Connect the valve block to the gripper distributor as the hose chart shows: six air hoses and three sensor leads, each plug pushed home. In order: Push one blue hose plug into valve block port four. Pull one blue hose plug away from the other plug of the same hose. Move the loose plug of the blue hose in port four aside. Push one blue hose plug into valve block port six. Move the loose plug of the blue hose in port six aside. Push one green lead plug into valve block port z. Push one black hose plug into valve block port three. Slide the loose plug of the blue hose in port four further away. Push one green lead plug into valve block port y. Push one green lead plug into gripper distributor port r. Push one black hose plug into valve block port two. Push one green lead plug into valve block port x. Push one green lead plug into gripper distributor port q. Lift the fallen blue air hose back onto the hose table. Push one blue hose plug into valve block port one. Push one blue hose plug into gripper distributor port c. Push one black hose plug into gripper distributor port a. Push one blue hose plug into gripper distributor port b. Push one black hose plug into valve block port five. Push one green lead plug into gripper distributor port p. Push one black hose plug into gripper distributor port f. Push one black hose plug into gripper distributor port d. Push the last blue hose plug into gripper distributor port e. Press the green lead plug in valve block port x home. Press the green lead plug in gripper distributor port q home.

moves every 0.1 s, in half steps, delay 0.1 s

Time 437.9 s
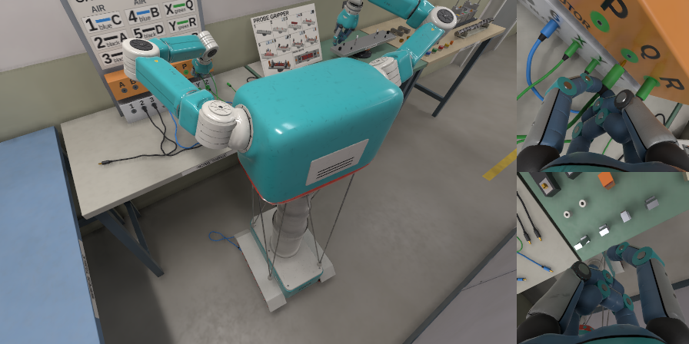C551 R586619526485598514570521432000t500518595i515500623m500484567r485500623e655587483 L436648510469582548455443568000t500482595i511500621m500516567r495500620e418588423

L496496504
L496496506
L496494506
L496494504502500502500
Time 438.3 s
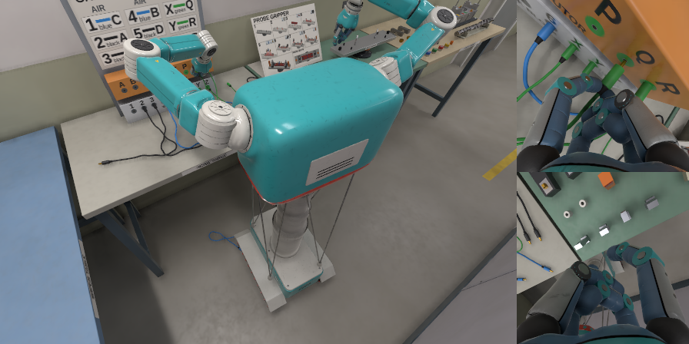C551 R586619526485598514570521432000t500518595i515500623m500484567r485500623e655587483 L436648511469582548455443568000t500482595i511500621m500516567r495500620e418589424

L496492504
hold
hold
L498496500500500500500
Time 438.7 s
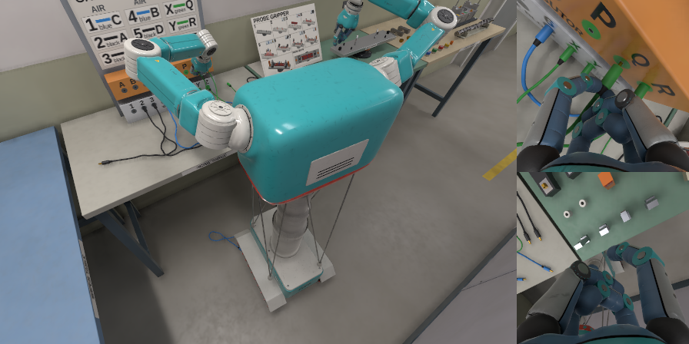C551 R586619526485598514570521432000t500518595i515500623m500484567r485500623e655587483 L435647511468581549455442568000t500482595i511500621m500516567r495500620e418589424

hold
hold
L494498506
L491500511
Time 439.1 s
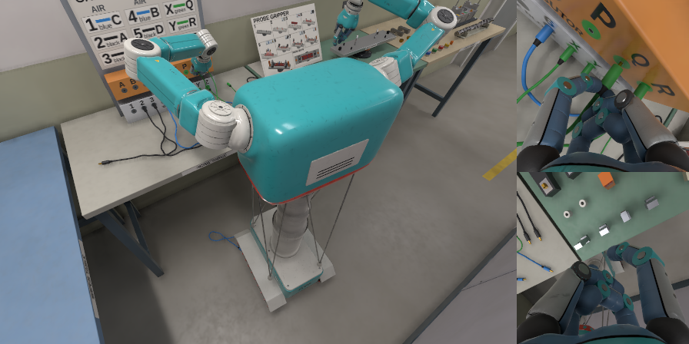C551 R586619526485598514570521432000t500518595i515500623m500484567r485500623e655587483 L435647511468582549455442568000t500482595i511500621m500516567r495500620e418588424

L489500513
L487498515
L487496517
L489496515
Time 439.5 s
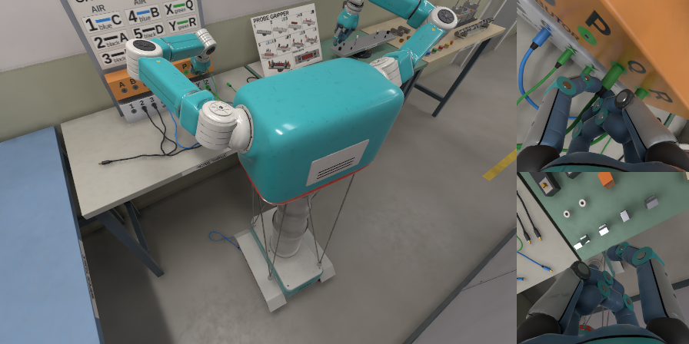C551 R586619525485598514570521432000t500518595i515500623m500484567r485500623e655587483 L434647513468582548455442568000t500482595i511500621m500516567r495500620e419589425

hold
hold
L492496505
L496496498
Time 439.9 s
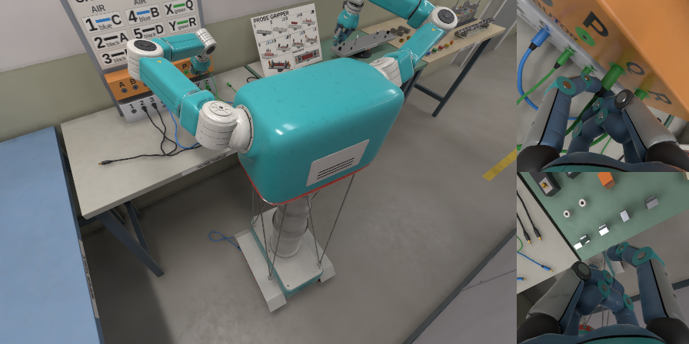C551 R586619525485598514570521432000t500518595i515500623m500484567r485500623e655587483 L434648513469582548455443569000t500482595i511500621m500516567r495500619e419590425

L500496496
L502496494
L502496494
hold
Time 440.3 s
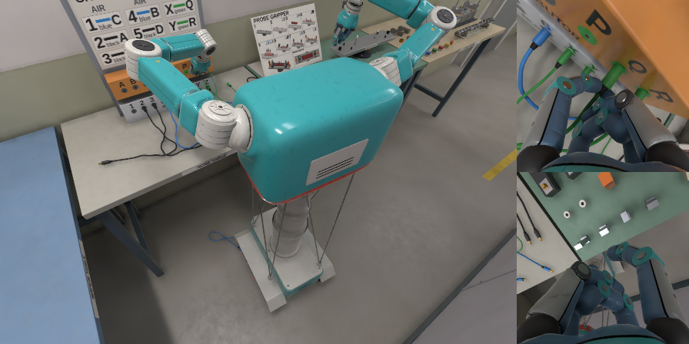C551 R586619526485598514570521432000t500518595i515500623m500484567r485500623e655587483 L434648513468581549455442568000t500482595i511500621m500516567r495500620e419589425

hold
Li507500500r493500500
hold
Li507500499r493500500
Li506500500r491500501
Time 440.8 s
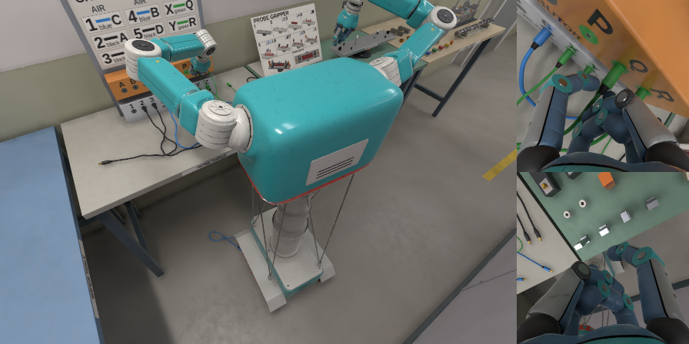C551 R586619526485598514570521432000t500518595i515500623m500484567r485500623e655587483 L434647512468581549455442568000t500482595i516500621m500516567r489500620e419589424

Li501500501r495500502
Li498500502r498500503
hold
Li497500501
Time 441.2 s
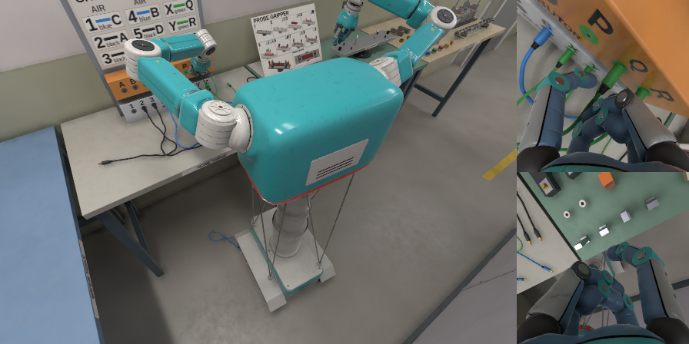C551 R586619526485598514570521432000t500518595i515500623m500484567r485500623e655587483 L434647512468581549455442568000t500482595i517500622m500516567r484500622e419589424

hold
Li499500501
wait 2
L503488492
L509476485
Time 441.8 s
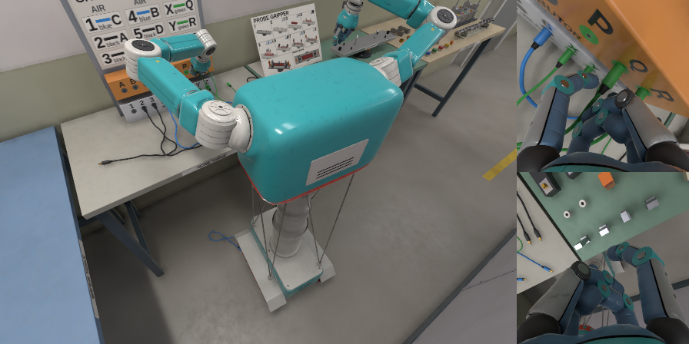C551 R586619526485598514570521432000t500518595i515500623m500484567r485500623e655587483 L434647512468581549455442568000t500482595i515500623m500516567r485500623e419589424

L516458471498498498500
L525446456496496496500
L531436437492492495500e494452476
L534432421485488491500e496446472
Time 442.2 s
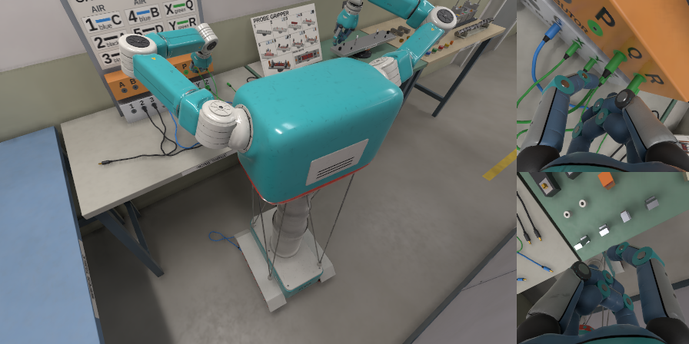C551 R586619526485598514570521432000t500518595i515500623m500484567r485500623e655587483 L438638505469583546453444568000t500482595i515500623m500516567r485500623e417581420

L529432405483484487500e489448461
L514442395483480487500
L485460389483480487500
L461480387485480487500
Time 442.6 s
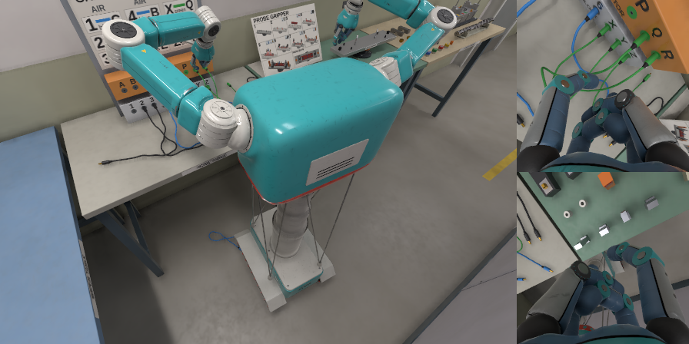C551 R586619526485598514570521432000t500518595i515500623m500484566r485500623e655587483 L443626487471589535442455568000t500482595i515500623m500516567r485500623e414573413

L441498390487478487500
R504496498 L432508393489478489500
R518500495500502500500 L428512397489480489500
R535502489498506498500 L428512397489480489500
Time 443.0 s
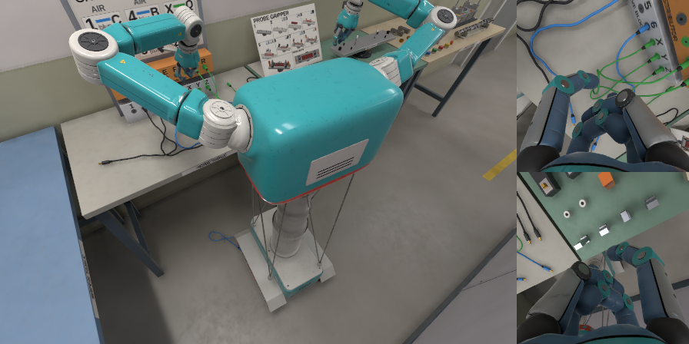C551 R586619526485598514570521432000t500518595i515500623m500484567r485500623e655587483 L432625463475594522428466561000t500482595i515500623m500516567r485500623e405573392

R559506481498510496500 L428512397491480491500
R579508478498512496500 L428512397493482490500
R586510477496512496500 L430514395493482489500
R588510477496512496500 L432516395493480489500
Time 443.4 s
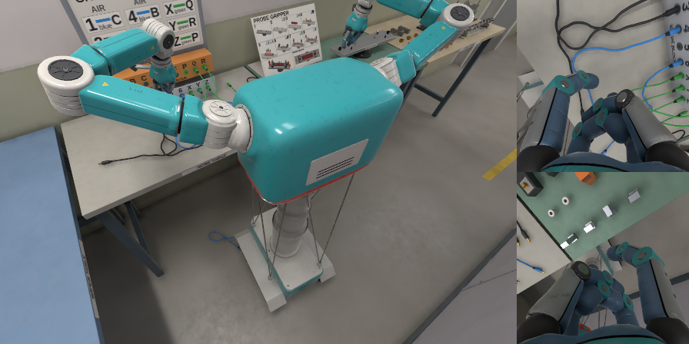C551 R598621523488598513566518427000t500518595i515500623m500484567r485500623e662580471 L417629440480597513418476552000t500482595i515500623m500516567r485500623e400576367

R588510477496514496500 L439520392493478489500
R588510477494514496500 L449526390493476490500
R588514475494514496500 L461532387495474492500
R586520473496514496500 L471538386495474492500e548510400
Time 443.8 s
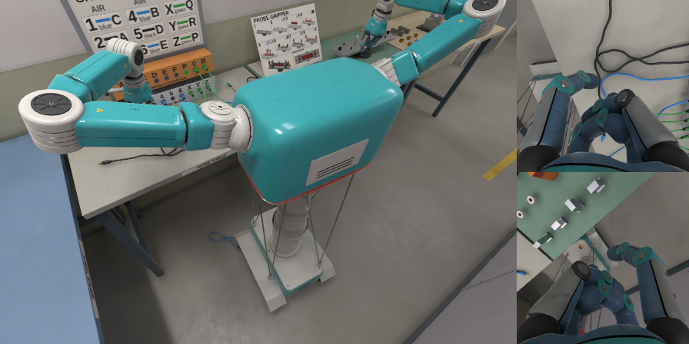C551 R620625517492599510558513420000t500518595i515500623m500484567r485500623e664565449 L403635413487599505408486536000t500482595i515500623m500516567r485500623e408578336

R580530470496516496500 L481542383497472492500
R573538464494518496500 L487546385499472492500
R565550459494518496500 L489546383497472492500
R555558456496518496500 L491546384497472492500e573504430
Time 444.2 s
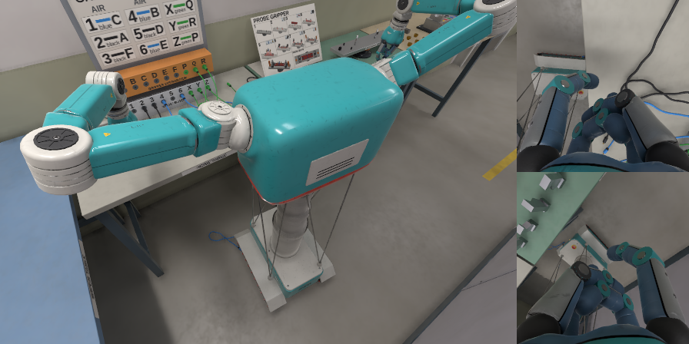C551 R638633510496600506548508412000t500518595i515500623m500484567r485500623e663560439 L399645387493600502401493516000t500482595i515500623m500516567r485500623e422580316

R547562454496518496500 L493554388497472492500e570504440
R540564453494516496500 L496562394500470494500e563502455
R538566453494516496500 L505578407500468496500e544482477
R537562457496516498500 L516594425500470496500e513458509
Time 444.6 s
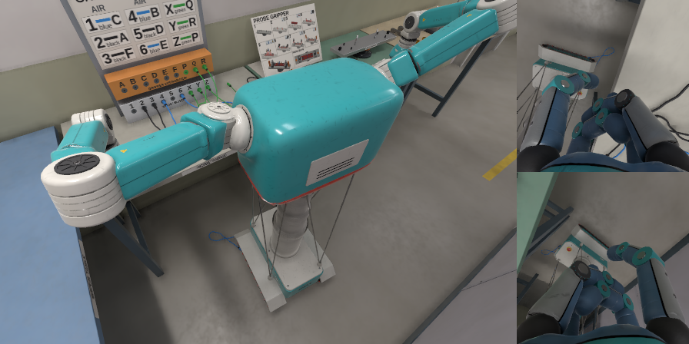C551 R648647500499600503536503407000t500518595i515500623m500484566r485500623e661558436 L398658363498600500400498493000t500482595i515500623m500516567r485500623e436579306

R528548468496514498500 L526606448498470498500e475454536
R518532479498510498500 L532612469498472500500e440474557
R507514487 L535616487500476500500e421504562
R502502496 L538614495500480500500e407530573
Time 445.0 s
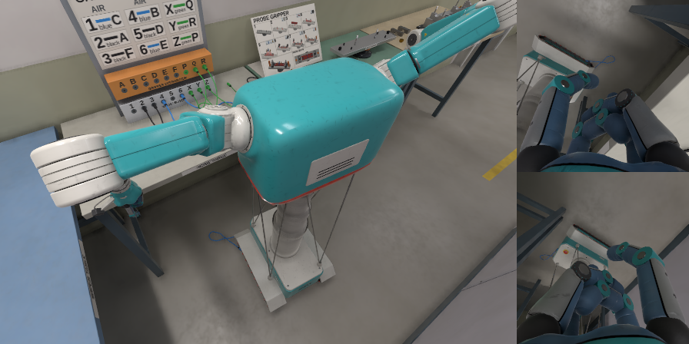C551 R653657494500600500528501404000t500518595i515500623m500484567r485500623e661558436 L403679354500600499403500474000t500482595i515500623m500516567r485500623e429573313

L537602505500486500500e410544577
L535590511502492500500e420556576
L531588516500496502500e426568580
L534592523500500502500e434588583
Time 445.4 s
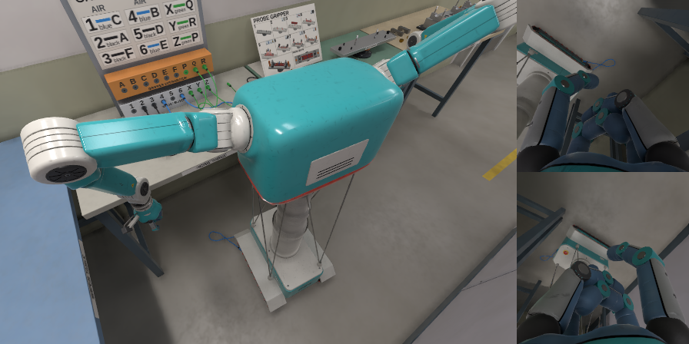C551 R654657493500600501528501404000t500518595i515500623m500484567r485500623e661558436 L412705355500600500407500464000t500482595i515500623m500516567r485500623e406586334

L541600533500502500500e451610566
Re500502502 L543604539502504500500e471624544
L545608539502506500500e490630527
L543606541500508500500e507630511
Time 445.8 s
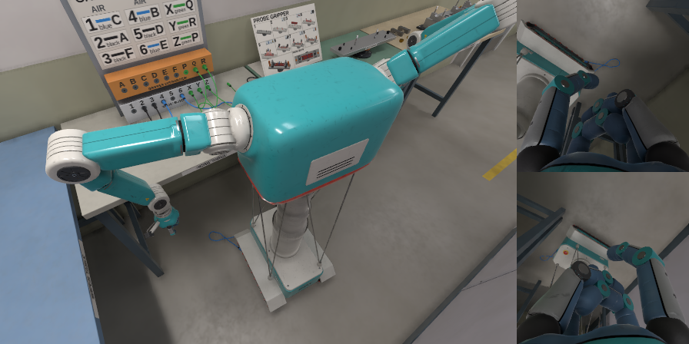C551 R654657493500600500528500404000t500518595i515500623m500484567r485500623e661558436 L421728362501600500406500466000t500482595i515500623m500516567r485500623e399612345

L541598537500508502500e520622502
L532578528500506502500e526596496
L522552520500504500500e523566492
L511524509
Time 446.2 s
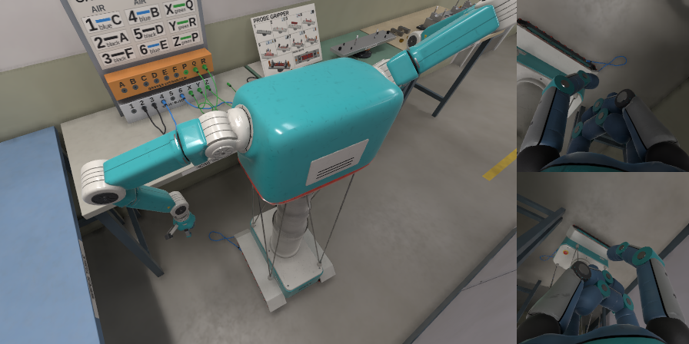C551 R654657493500600501528501404000t500518595i515500623m500484567r485500623e661558436 L428748369500600500404500471000t500482595i515500623m500516567r485500623e404633345

hold
hold
hold
hold
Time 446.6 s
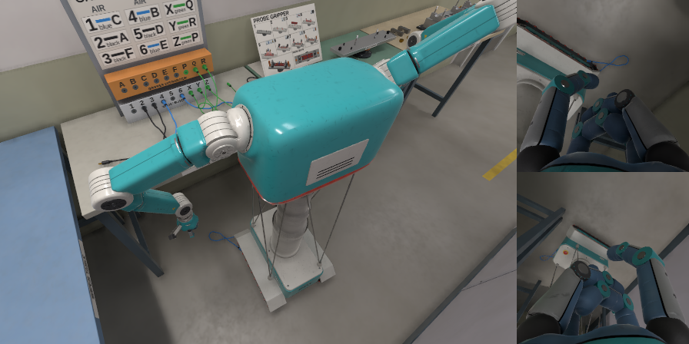C551 R654657493500600501528501404000t500518595i515500623m500484566r485500623e661558436 L429750370500600500404500472000t500482595i515500623m500516567r485500623e404634344

hold
L498498502
R500500500
hold
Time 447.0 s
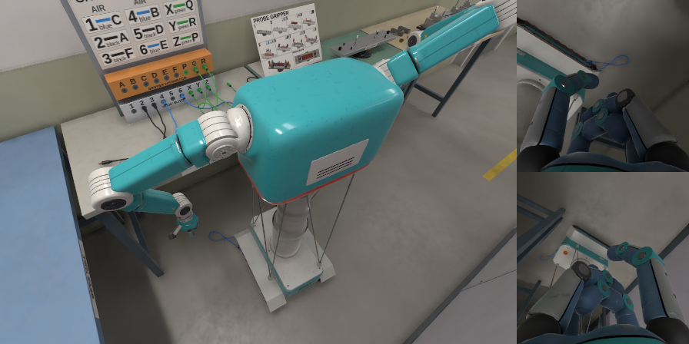C551 R654657493500600501528501404000t500518595i515500623m500484567r485500623e661558436 L429749370500600500404500472000t500482595i515500623m500516566r485500623e404634345

R500498500
hold
hold
R500500500 L500500500
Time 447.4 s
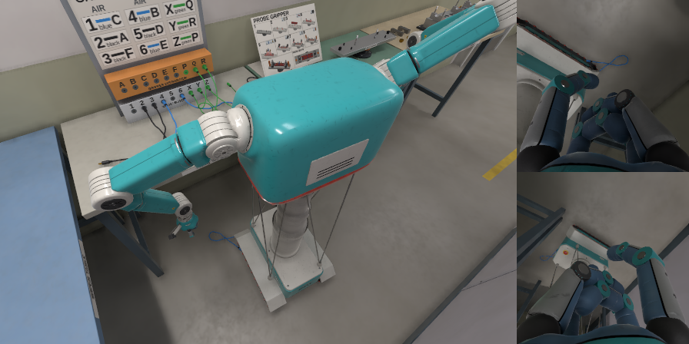C551 R654657493500600500528501404000t500518595i515500623m500484567r485500623e661558436 L429749370500600500404500472000t500482595i515500623m500516567r485500623e404634345

R500504500e498506504 L500506500e505512488
R500512500498500500500e494510506 L502512500e510522477
R500516500e492514507 L502518498e510528475
R500522500e492518507 L500524498e510532479
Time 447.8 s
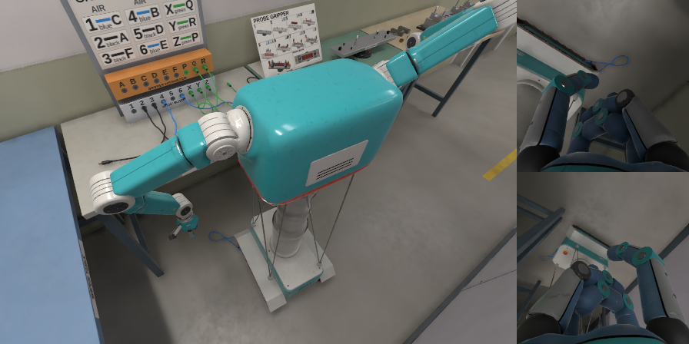C551 R654659493500600500528500404000t500518595i515500623m500484567r485500623e661559437 L429751370500600500404500472000t500482595i515500623m500516567r485500623e405636342

R500530500e492524505 L500530498e509538481
R500536500e490532507 L500536500e509544481
R500542500e490534507 L500540500e511550481
R500546500e493536511 L500546500e513554483
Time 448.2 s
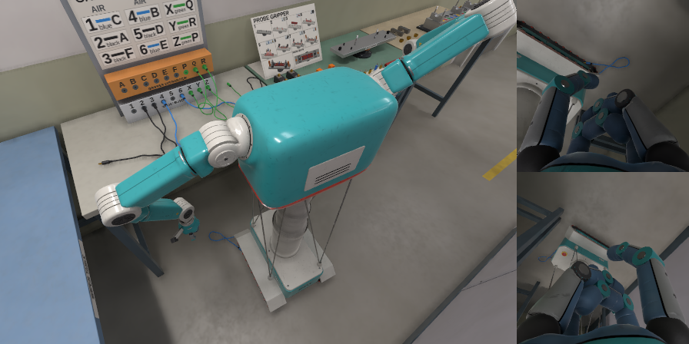C551 R654667493500600500528500404000t500518595i515500623m500484567r485500623e659566439 L429760370500600500404500472000t500482595i515500623m500516567r485500623e408647337

R500548500e493536513 L500550498e513556487
R500546500e493536511 L502546498e511552489
R500540500e492536507 L502538500e507546489
R500538500e492536507 L500538500e507546489
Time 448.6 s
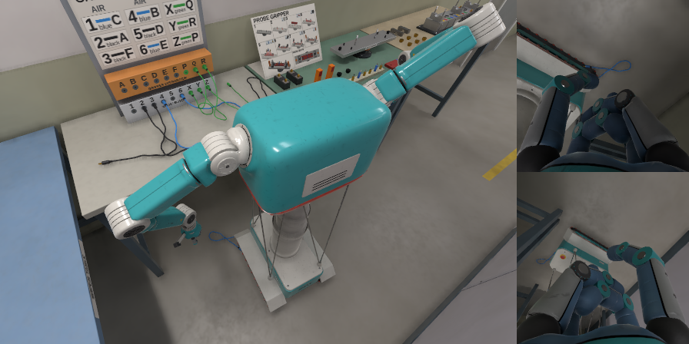C551 R653678494500600500528500404000t500518595i515500623m500484566r485500623e657574441 L429770370500600500404500472000t500482595i515500623m500516567r485500623e410659334

R500540500e492536507 L500540498e507546491
R500536500e490534505 L500538500e506542494
R500536500e490534505 L500538500e506544494
R500540500e492536507 L502540500e507546491
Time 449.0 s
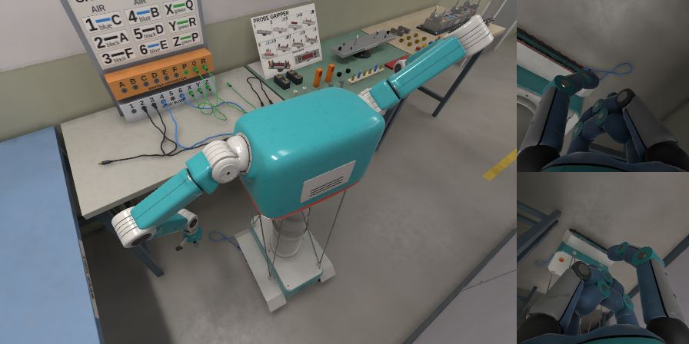C551 R653686494500600500528500404000t500518595i515500623m500484567r485500623e656580442 L429778370500600500404500472000t500482595i515500623m500516567r485500623e411666333

R502540498500500498500e492536507 L502538498e506544494
R502536498e490534505 L500536498e504540494
R500538500500500500500e490536507 L500538500e506544494
R500540500e490536507 L500540500e506546494
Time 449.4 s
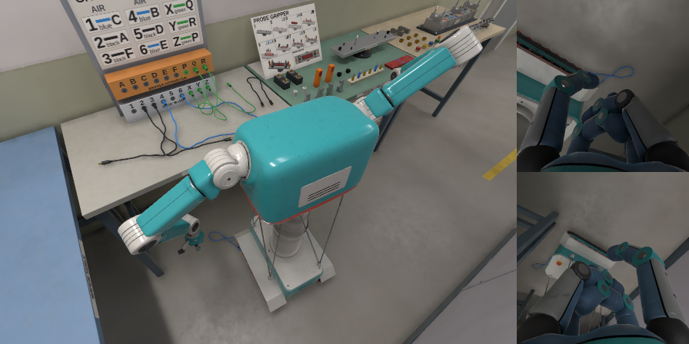C551 R654696493500600500528499404000t500518595i515500623m500484567r485500623e653590444 L429788370500600500404500472000t500482595i515500623m500516567r485500623e413678331

R500542500e491538509 L500540500e508546493
R498540500e491536509 L500540500e506544494
R500536500e490536507 L502538498e506544496
R500536500e492536505 L500536498e506542496
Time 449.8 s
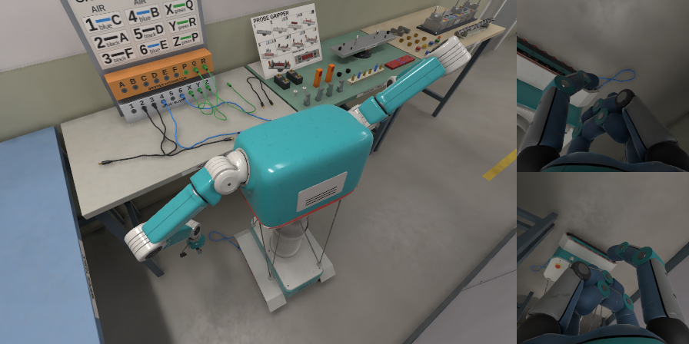C551 R653704493500600499528499404000t500518595i515500623m500484567r485500623e651596445 L429797370500600500404500472000t500482595i515500623m500516567r485500623e414685330

R500536500e498540498 L500536500e506542496
R500536500e505548492 L500538500e506542496
R500538500e507550489 L500538500e506542496
R500542498498500498500e508552495 L500540498e508544495
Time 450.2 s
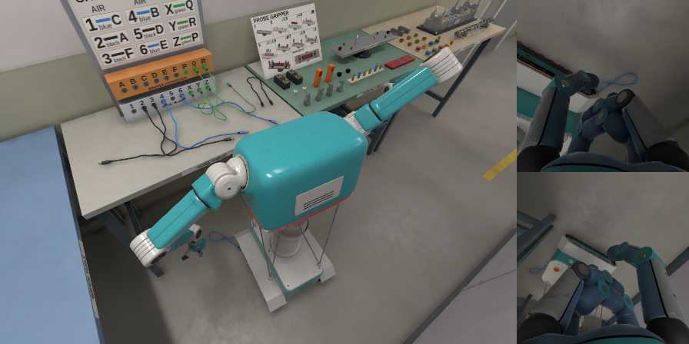C551 R653714494500600499528499404000t500518595i515500623m500484567r485500623e651607444 L429806370500600500404500472000t500482595i515500623m500516567r485500623e415697329

R502544498496500498500e504550502 L502538498498500498500e508544495
R500542500496500498500e499544508 L500536500e506542496
R500544500496500498500e493540517 L500538500500500500500e508542495
R500544500496500498500e491538519 L500538498e508542495
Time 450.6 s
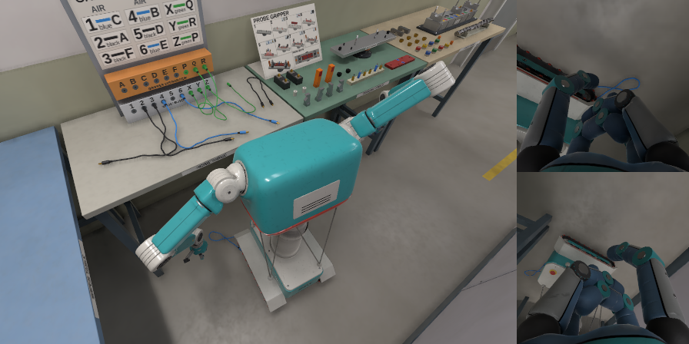C551 R654723493501600497528497404000t500518595i515500623m500484566r485500623e652615445 L429814369501600499404501472000t500482595i515500623m500516567r485500623e416704328

R500544500496500496500e491540519 L500538498e508542495
R500544502494500496500e492540521 L500540500e510544495
R500546500494500498500e492540523 L500540500e510544495
R500546500494500498500e490538521 L500538500e510542495
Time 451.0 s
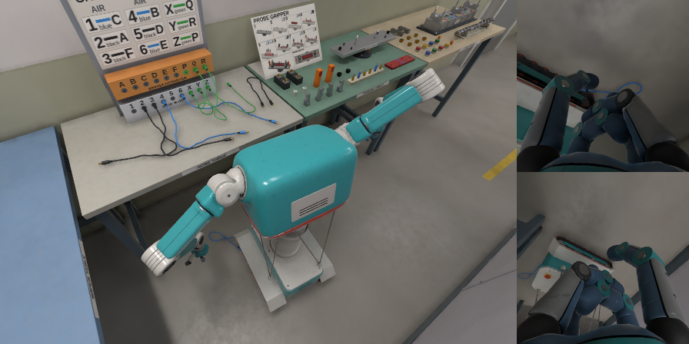C551 R654734494504600493528492404000t500518595i515500623m500484567r485500623e649626450 L429824369501600499404501472000t500482595i515500623m500516566r485500623e418715327

R500542500496500496500e489538519 L500536500e508540495
R500542500496500496500e490538521 L500538500e510542495
R500542500494500498500e490538521 L500536500e512540495
R500544500494500496500e490540525 L502538500e513542493
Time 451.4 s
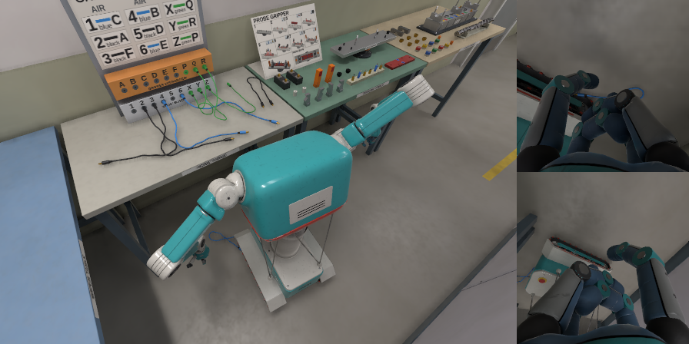C551 R654744493506599489527488405000t500518595i515500623m500484567r485500623e647635455 L429833369501600499404500472000t500482595i515500623m500516567r485500623e420724326

R500542500494500496500e490538523 L502536500e513542493
R500544498494500496500e488538525 L500536500e515542493
R502544498494500496500e488540523 L498536502e517542493
R500540498494500498500e488540521 L500536502e519542492
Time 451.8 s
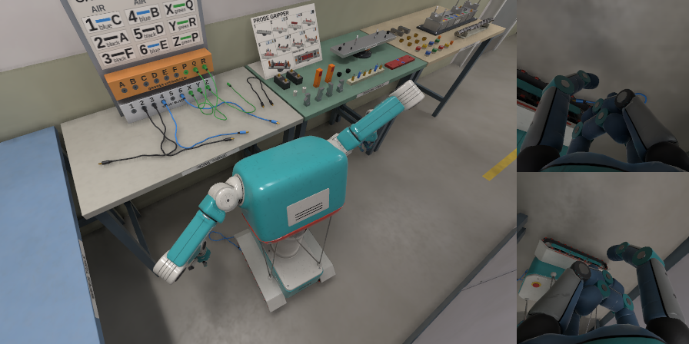C551 R654753493508598484527483405000t500518595i515500623m500484567r485500623e645641458 L429840369501600499404500473000t500482595i515500623m500516567r485500623e422731325

R500534500494500498500e487536517 L500530500502498502500e517538491
R502528500496500496500e485532513 L498524500e517534491
R502522500e489524511 L498520502e521530490
R500514498498500498500e495516508 L500514502e525526490
